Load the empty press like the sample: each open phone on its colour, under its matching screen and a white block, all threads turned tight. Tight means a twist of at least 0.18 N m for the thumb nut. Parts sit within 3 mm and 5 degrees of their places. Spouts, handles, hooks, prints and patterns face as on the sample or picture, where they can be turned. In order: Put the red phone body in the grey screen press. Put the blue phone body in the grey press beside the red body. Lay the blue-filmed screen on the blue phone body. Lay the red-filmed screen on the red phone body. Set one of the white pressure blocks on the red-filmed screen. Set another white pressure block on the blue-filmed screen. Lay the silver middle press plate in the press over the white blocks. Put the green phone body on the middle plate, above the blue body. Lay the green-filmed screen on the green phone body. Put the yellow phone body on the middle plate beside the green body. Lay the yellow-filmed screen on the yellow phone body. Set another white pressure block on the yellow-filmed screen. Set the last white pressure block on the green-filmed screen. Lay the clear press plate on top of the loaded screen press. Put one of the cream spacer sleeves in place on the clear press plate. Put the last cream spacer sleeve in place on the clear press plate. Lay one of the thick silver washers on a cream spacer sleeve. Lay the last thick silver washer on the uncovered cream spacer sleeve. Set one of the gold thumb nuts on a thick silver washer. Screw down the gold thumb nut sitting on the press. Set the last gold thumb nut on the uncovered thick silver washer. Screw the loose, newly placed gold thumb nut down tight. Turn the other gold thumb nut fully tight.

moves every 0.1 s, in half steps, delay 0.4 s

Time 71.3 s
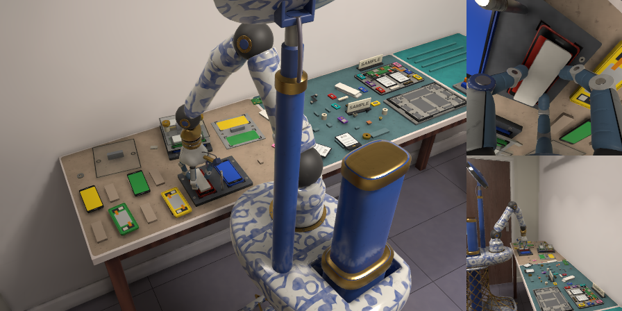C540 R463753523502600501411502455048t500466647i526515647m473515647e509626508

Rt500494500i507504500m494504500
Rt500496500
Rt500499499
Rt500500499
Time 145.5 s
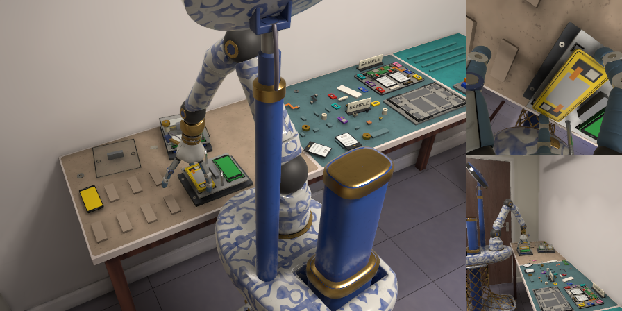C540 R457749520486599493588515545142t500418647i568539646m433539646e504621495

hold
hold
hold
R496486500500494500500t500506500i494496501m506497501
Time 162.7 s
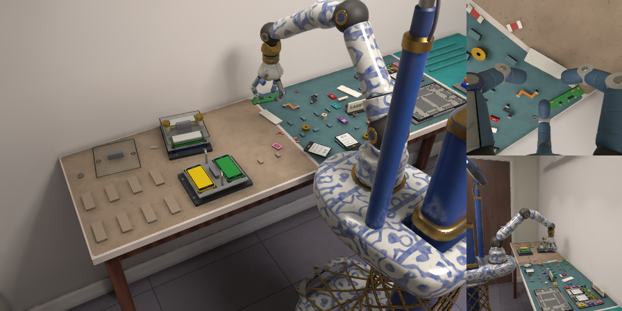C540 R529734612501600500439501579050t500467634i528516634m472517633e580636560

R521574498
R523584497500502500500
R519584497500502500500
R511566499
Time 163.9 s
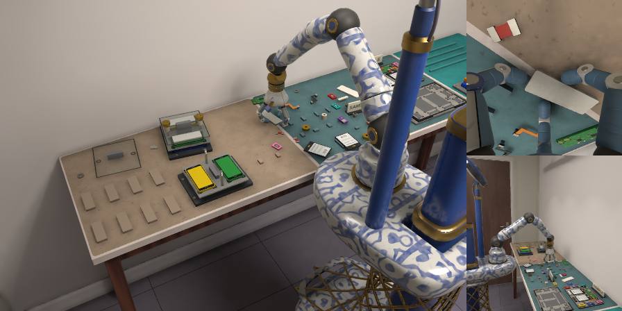C540 R534762611501600500440501580050t500467634i528516633m472516633e577646568

Ri491495500m509494500
Rt500499499i496498499m504497499
Rt500501497i493496496m507496496
Rt500504496i489494494m511494494
hold
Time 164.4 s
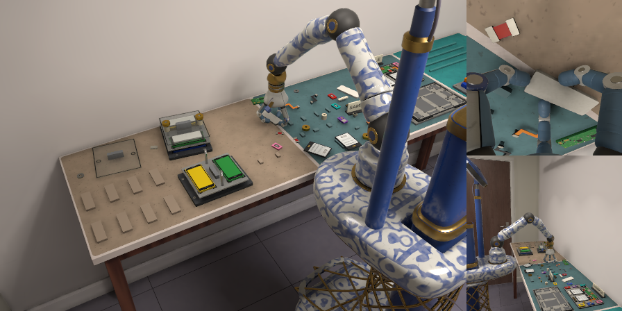C540 R534762611501600500440501580039t500474633i524514633m476514633e577646568

hold
R501494497
R501484497i489496495
R499464498m511496495
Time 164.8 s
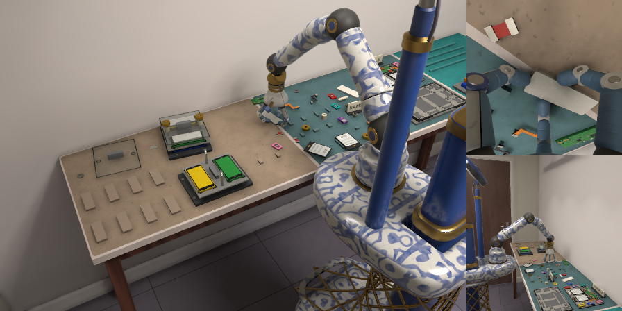C540 R534762611501600500440500580039t500472632i524513633m476513633e577646569

R494444494
R485422481500502500500
R474406464
R461410444500502500500
R450422427498504501500
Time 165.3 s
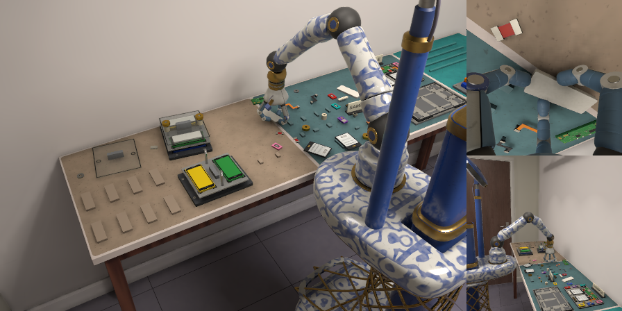C540 R534757611501600500440501580038t500473632i524512633m476513633e579642566

R442438417497506499500e491468453
R440450412e486476457
R438462409500504500500e482482458
R433470404500506500500
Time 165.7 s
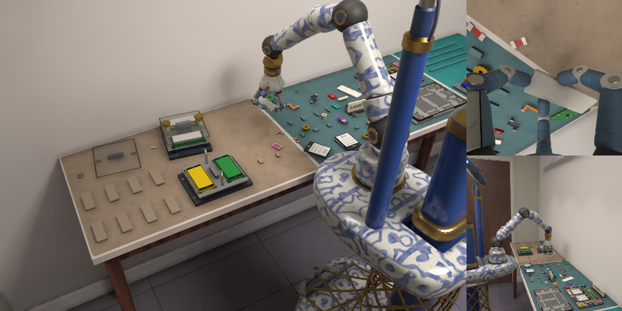C540 R527738601501600501442500581038t500473632i524513633m476513633e579632554

R433478404498506501500
R433484404498504501500
R433492400498504501500
R434498402498506501500
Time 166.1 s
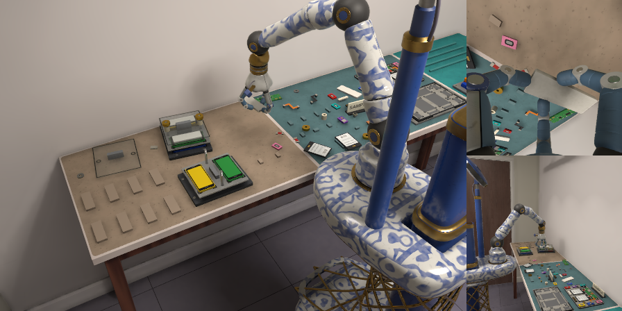C540 R513728581501600501445500583038t500473632i524513633m476513633e575627544

R434504402500506500500
R435510403500504500500
R435518403498504501500
R436524405498504501500t500504499i488496494m512496494
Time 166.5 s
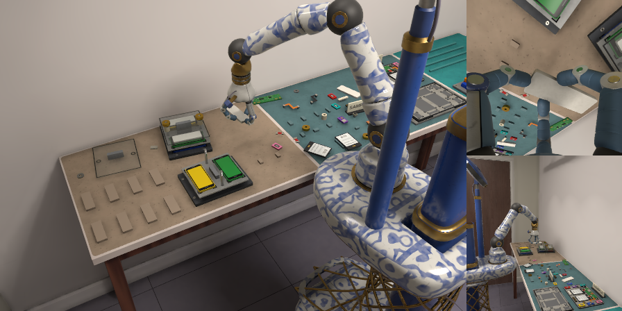C540 R498725559501600500448500586038t500473632i524513633m476513633e567627537

R436534405499504503500
R440544409501504502500
R451556424501504502500e444542480
R464564445499504503500
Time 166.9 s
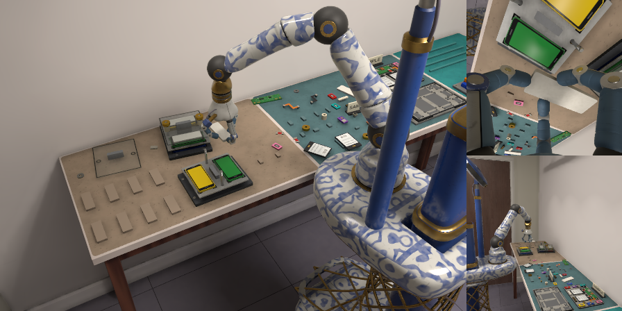C540 R484728538502600500452501588038t500473632i524513633m476513633e555632531

R479554468
R491538487
R499518498
hold
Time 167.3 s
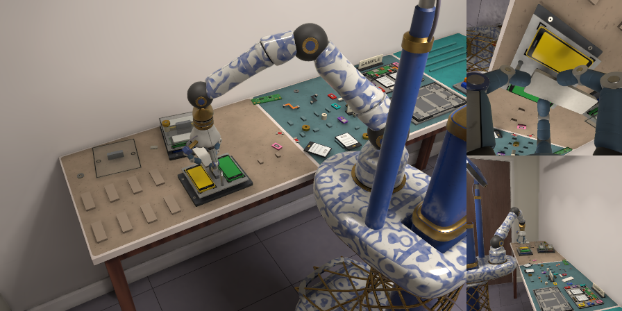C540 R472739519501600501455500589039t500473632i524512633m476513633e542641526

hold
hold
R500514504501502497500
R499528507503504496500
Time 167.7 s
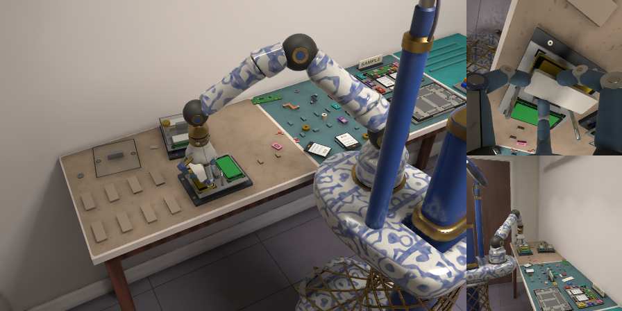C540 R470746516501600500455500589039t500473632i524512633m476513633e540644526

R497530504
R500522500
R502512499
hold
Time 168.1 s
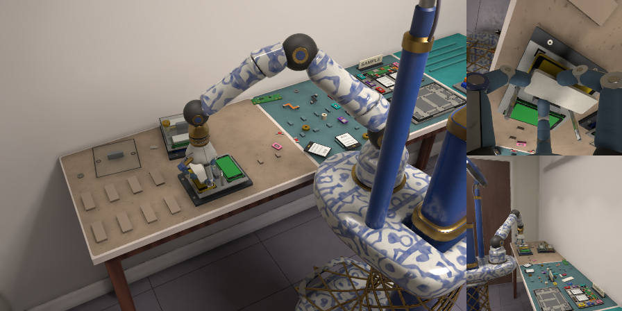C540 R470748517502600501456500590039t500473632i524512633m476513633e538646526

hold
R499502503499498498500
R498500505
hold
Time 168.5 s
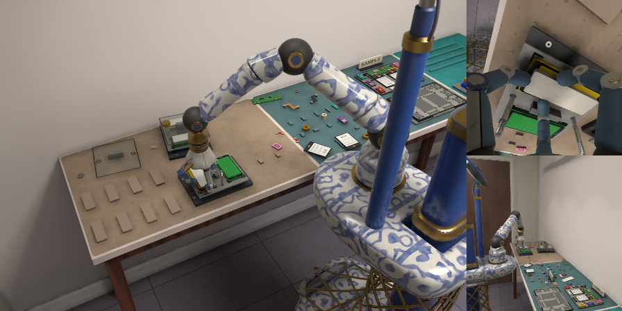C540 R469752517502600501456499590039t500472633i524512633m476513633e537647525

hold
hold
Rt500502499i494498497m507498497
Rt500499500i499500500m501500500
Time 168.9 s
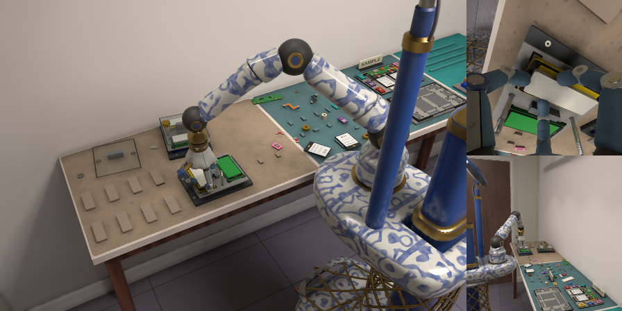C540 R469752518502600501456500590039t500472633i524512632m476512633e537648526

Ri501500500m499500500
Rt500498500i502501500m498501500
Rt500498500m498501500
Rt500497500i503502500m497502500
Rt500496502i505504502m495504502
Ri505504502
Ri504504503m496504502
Ri503504502m497503501
R500498500
R500490500t500500499
